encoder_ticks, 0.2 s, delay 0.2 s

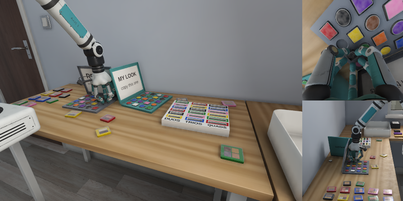R joints 9 23 118 -2 35 -4, 534 -78 29, 7 -3 -100, 100 -5 7, 32, tips 0 -26 147, 22 -8 146, 14 18 146, -13 19 146, -22 -7 147. Torso joints 531. Base. Camera -115 -586 333, 86 33 -38, 34 -94 -4
2149,2309,3386,2025,2448,2000,32,0,-26,147,22,-8,146,14,18,146,-13,19,146,-22,-7,147,531,0,0,2048

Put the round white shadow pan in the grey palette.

2119,2267,3414,2022,2463,2032,39,0,-28,147,26,-9,146,16,21,146,-15,22,146,-26,-8,147,531,0,0,2048
